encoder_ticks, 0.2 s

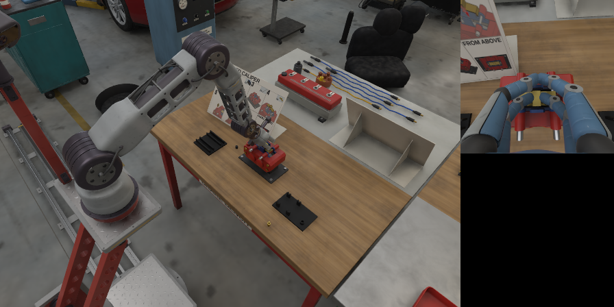R joints 8 60 103 -9 -21 95, 790 -78 147, 62 -3 -78, -5 -100 -1, 0, tips 18 -2 145, 18 7 146, -18 10 146, -18 -13 145. Torso joints 630. Base. Camera -18 -668 1149, 47 48 -74, 71 -70 -1
2135,2726,3222,1950,1805,3126,0,18,-2,145,18,7,146,-18,10,146,-18,-13,145,630,0,0,2048

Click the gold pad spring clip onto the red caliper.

2134,2724,3225,1950,1804,3126,0,18,5,139,18,-10,136,-18,-8,135,-18,7,136,630,0,0,2048
